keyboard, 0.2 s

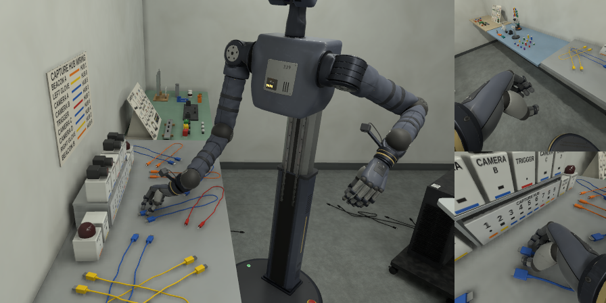R -270 756 1164, -51 79 -34, -56 0 83, 16, tips 15 25 124, 15 68 125, 6 44 74, -10 40 66, -21 39 60. L 390 534 949, -49 85 17, 33 0 94, 30, tips 15 -24 124, 21 -69 125, 4 -69 125, -12 -70 122, -27 -72 109. Base. Camera 776, 2 40 92, 100 -5 0

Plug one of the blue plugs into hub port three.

R> f6 x1
